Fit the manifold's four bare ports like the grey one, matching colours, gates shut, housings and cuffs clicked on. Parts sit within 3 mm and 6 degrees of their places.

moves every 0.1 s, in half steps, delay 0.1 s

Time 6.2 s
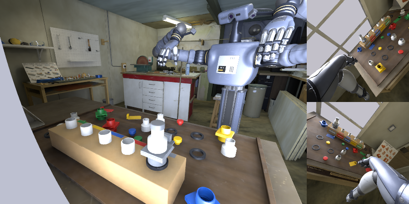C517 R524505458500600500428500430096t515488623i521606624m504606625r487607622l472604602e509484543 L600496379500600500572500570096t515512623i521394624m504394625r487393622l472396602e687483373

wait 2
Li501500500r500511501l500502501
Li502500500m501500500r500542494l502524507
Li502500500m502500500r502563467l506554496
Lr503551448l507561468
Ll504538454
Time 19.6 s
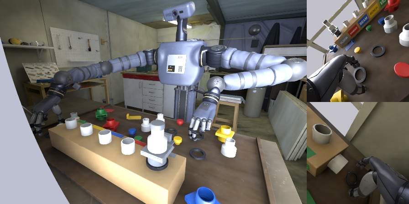C517 R393568379499600498465498406077t515501624i524593626m506593625r490541566l479539560e421513480 L547573379499600499565502576064t515493624i524415625m506414625r490460566l479461560e643509396

Li500505500m500505500
Lt500494500i500505500m500505500
Li500505500m500505500
Li500505500m500505500
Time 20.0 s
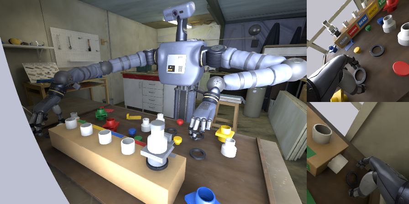C517 R393568380499600498465498406077t515501624i524593626m506593625r490541566l479539560e421513480 L547573379499600498565502576055t515491624i524422625m506421625r490460566l479461560e644509396

Lt500494500i500505500m500505500
Li500505500m500505500
Lt501497500i499500500m500501500
Lt501492500i500501500m500501499r500500499l500500498
Lt501490500m500502499r500500497l501500497
L500494498i500503499m500503499
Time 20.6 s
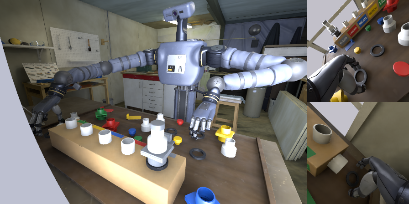C517 R393568380499600498465498406077t515501624i524593626m506593625r490541566l479539560e421513480 L547573379499600498565502576050t515491624i523426625m506425625r490460566l479461560e643509396

L497484497r500500497l501500497
L485470493i499504499m500504499r500500497
L473462490l500500498
L455458482r499500497l500500498
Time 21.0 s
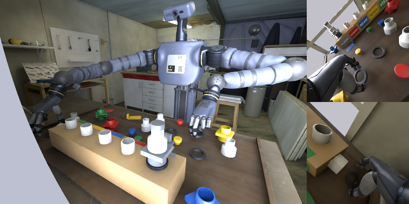C517 R393568379499600498465498406077t515501624i524593626m506593625r490541566l479539560e421513480 L547571379499600498565502576048t515489624i524426625m506425625r491460562l479461556e643508395

L439456470
L420456462t500491499r500499498l500499498
L407456457
L399456455e400498453
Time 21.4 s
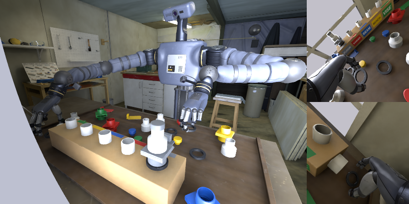C517 R393568379499600498465498406077t515501624i524593626m506593625r490541566l479539560e421513480 L536562374499600498565502576048t515489625i523426625m506425625r490460559l479461554e631509387

L395458455r499499499l500499499e396490459
L396460453e397488467
L394464452e397488475
L394466452
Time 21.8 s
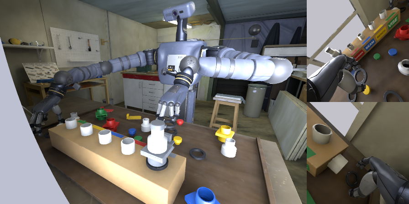C517 R393568379499600498465498406077t515501624i524593626m506593625r490541566l479539560e421513480 L511552362499600499565502576048t515488624i523426625m506425625r490458558l478459552e609508378

L394470452
L392472450
L392478450
L398484453
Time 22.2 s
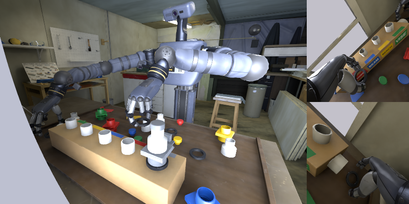C517 R393568379499600498465498406077t515501624i524593626m506593625r490541566l479539560e421513480 L488545351500600499565501576048t515488624i523426625m506425625r490458558l478459552e585505376

L409494458e403484522
L433502469
L458510478
L478514487
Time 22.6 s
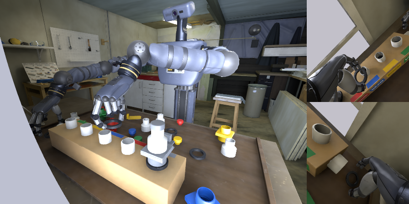C517 R392568379499600498465498406077t515501624i524593626m506593625r490541566l479539560e421512480 L468543343500600499565501576048t515488624i523426625m506425625r490458558l478459552e563502380

L493512492
hold
L502502500500500502500
L500500500
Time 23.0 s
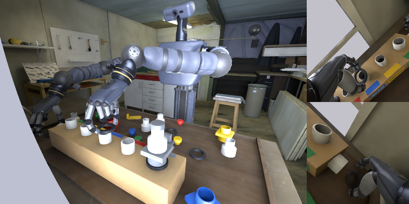C517 R393568379499600498465498406077t515501624i524593626m506593625r490541566l479539560e421513480 L465545341499600498565502576048t515488624i523426625m506425625r490458558l478459552e560503382

hold
Lt499492500i500504500r500499499
L494504499500500498500
L490508498501500496500
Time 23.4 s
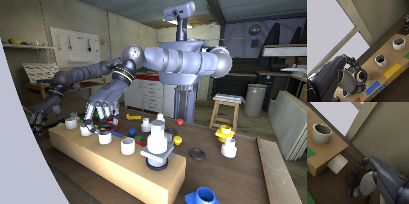C517 R393568379499600498465498406077t515501624i524593626m506593625r490541566l479539560e421513480 L465545341498600498565502576048t515488624i523426625m506425625r490458558l478459552e560503381

L492510498
L498510500
L502512498
L502514498
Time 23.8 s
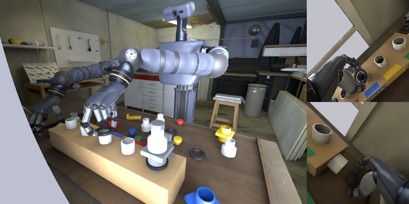C517 R392568379499600498465498406077t515501624i524593626m506593625r490541566l479539560e421513480 L464547340500600499565501576048t513489625i524427625m506425625r490458557l478459552e557504383

L500518500
L500522500t501491499
L500524500
L500520500
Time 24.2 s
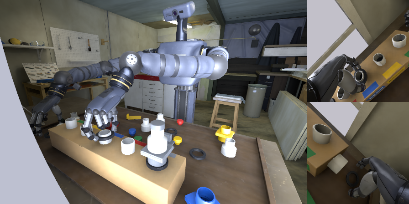C517 R393568379499600498465498406077t515501624i524593626m506593625r490541566l479539560e421513480 L464551340500600499565501576048t513489625i524427625m506425625r490458557l478459552e557506383

L500514500
L502508500
hold
L500500500
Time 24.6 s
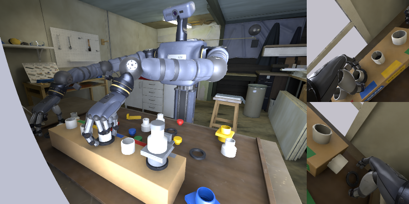C517 R393568379499600498465498406077t515501624i524593626m506593625r490541566l479539560e421513480 L464555340500600499565501576048t514488624i524426626m506425625r490458557l478459552e557507383

L500500500
hold
R502498502 Lt501494500i500503500m500503500
R507486508 L500498500t500498500i500501500m500501500
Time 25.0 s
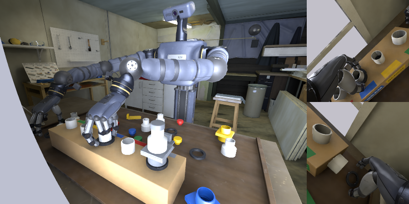C517 R393568379499600498465498406077t515501624i524593626m506593625r490541566l479539560e421513480 L464555340500600499565501576048t514488624i524426626m506425625r490458557l478459552e557508383

R513472517500498500500 Lt500501500i500499500m500499500
R527452535 Lt500502500i500498500m500498500
R540438552500496500500 L502496502t500503500i500496500m500497500
R551426564502494500500 L502484502t500504500i500495500m500496500
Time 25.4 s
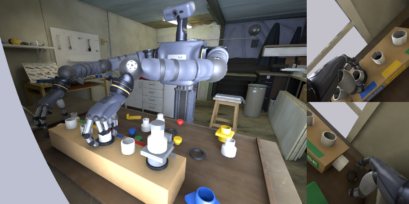C517 R397561385499600498466498406077t515501624i524593626m506593625r490541566l479539560e417510486 L464555340500600499565501576052t514491624i524425626m506423625r490458557l478459552e557507383

R558422572502494498500 L502470500t500509500i500486500m500488500r500500503l501502502
R561424577502494498500 L502460500t501505500r500500504l501502503
R563424577502492498500 L509452504t501502500r500501503l500501506
R563426579502492498500 L536452514500502500500r500503504e544476479
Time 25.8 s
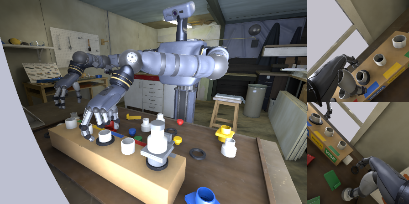C517 R409545401499600498470498405077t515501624i524593626m506593625r490541566l479539560e412504503 L464548341500600498565501576071t514497624i524411626m506412626r490458560l479461555e558505383

R563428579502494498500 L566454525500504500500r500502504l500500503
R560436572502494498500 L595456535500506500500r500501504l501500502
R556446563502494498500 L609456542502506500500
R540462550502496498500 L615458546502506498500r500500502
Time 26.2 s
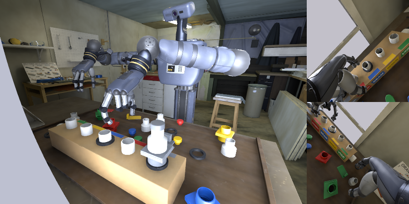C517 R421530417499600499475499403077t515501624i524593626m506593625r490541566l479539560e411498517 L480538347500600498568502574071t515497624i524410626m506411625r490460565l479461559e573501377

R527478535502496498500 L614462548502508498500e616486493
R516490520 L616464548502508498500e620484502
R508498510 L617466546502506498500e614488511
R503502503 L611472543502506498500e611488518
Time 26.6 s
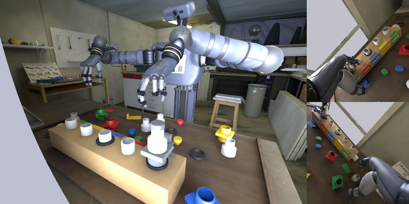C517 R427526424499600500477499403077t515501624i524593626m506593625r490541566l479539560e411496523 L504530357500600498571501570071t515497624i524410626m506411625r490460566l479461559e598499376

L602478541502506498500
L577486531502506498500
L553494522
L528502512
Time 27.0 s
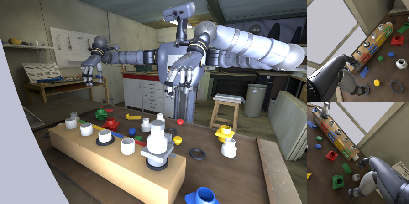C517 R427526424500600500477500403077t515501624i524593626m506593625r490541566l479539560e411497523 L524525365500600499574501567071t515497624i524410626m506411625r490460566l479461559e619497380

L513504505
L504504501
hold
hold
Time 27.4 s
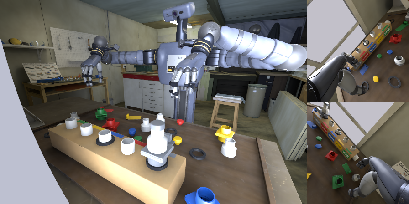C517 R427526424500600500477500403077t515501624i524593626m506593625r490541566l479539560e411496523 L527526366500600499574500567071t515497624i524410626m506411625r490460566l479461559e624497382

hold
R492502490 L506512493t500503500i500497500m500496500
R480508477500502500500 L512530484500498502500
R466526458500504500500 L521556472500494502500
R454544439498504500500e498512461 L529578459500490502500
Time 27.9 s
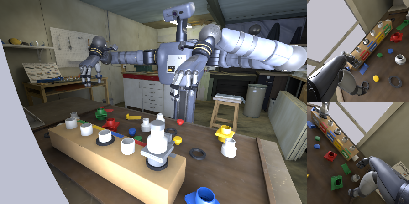C517 R425527421500600500476500403077t515501624i524593626m506593625r490541566l479539560e411497521 L528529365500600499574501568076t515498624i524408626m506408626r490460566l479461559e625499383

R444558426498506500500e500514445 L533596452500490502500
R439566423498508502500 L533604452498490502500
R437572423498506502500 L532604458498490500500
R437574425498506502500 L526596465498492500500
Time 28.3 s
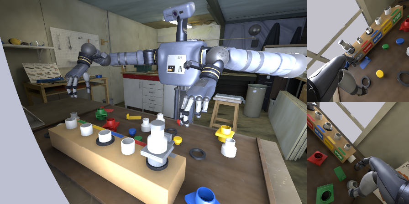C517 R414539407500600499472500404077t515501624i524593626m506593625r490541566l479539560e411500510 L534549355499600499569502573077t515499624i524407626m506407625r490460566l479461559e632505387

R439576425498506502500 L517576477500494502500
R440576428498506502500 L509552488e503510505
R445570433498506502500 L504530493
R453564443498506502500 L500516498
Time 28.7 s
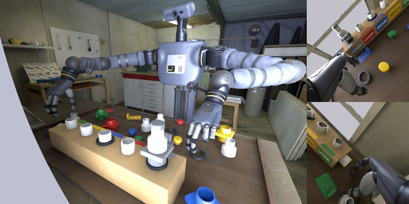C517 R402553392500600499469499405077t515501624i524593626m506593625r490541566l479539560e414507494 L538564350498600499565502576077t515499624i524407626m506407625r490460566l479461559e633510389

R466550458 L502506500
R479534473498504502500
R488520487
R495512495500500502500
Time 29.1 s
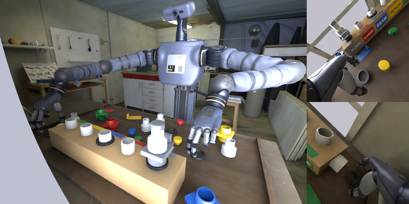C517 R393566381500600498465498406077t515501624i524593626m506593625r490541566l479539560e420512482 L539568349498600498565502576077t515499624i524407626m506407625r490460566l479461559e633510389

hold
R500500500
L500500500
hold
R500498502 L500498500
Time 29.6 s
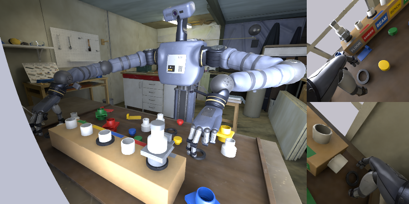C517 R392568380499600498465498406077t515501624i524593626m506593625r490541566l479539560e420512481 L539568349498600498565502576077t515499624i524407626m506407625r490460566l479461559e633510389

R505488507 L500484502
R513472515 L501466504500502500500
R527452535500498500500 L506436510500504500500
R542436552500496500500 L509410514500506498500
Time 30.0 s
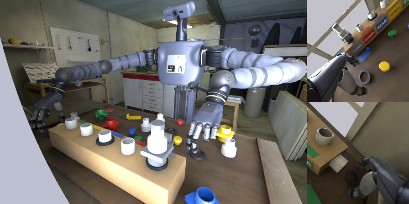C517 R394564382499600498465498406077t515501624i524593626m506593625r490541566l479539560e419511483 L539563350498600499566502575077t515499624i524407626m506407625r490460566l479461559e634509389

R551426566500494500500 L510390519500508498500
R558424574502492498500 L510384521500510498500
R561424575502492498500 L510394521502510498500
R563424575502494498500 L511410517502510498500e508468502
